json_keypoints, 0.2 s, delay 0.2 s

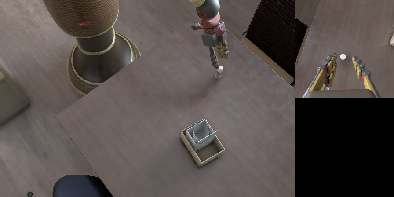R 540 576 148, 23 26 -94, 75 -67 0, 46. Camera 1170 235 1271, -41 2 -91, 13 99 -4
{"arm": {"points": [511.6, 545.0, 260.7, 515.1, 598.2, 148.3, 564.3, 554.4, 148.4]}}

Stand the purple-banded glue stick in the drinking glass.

{"arm": {"points": [505.9, 547.1, 250.2, 508.8, 601.2, 138.2, 558.2, 557.7, 137.8]}}
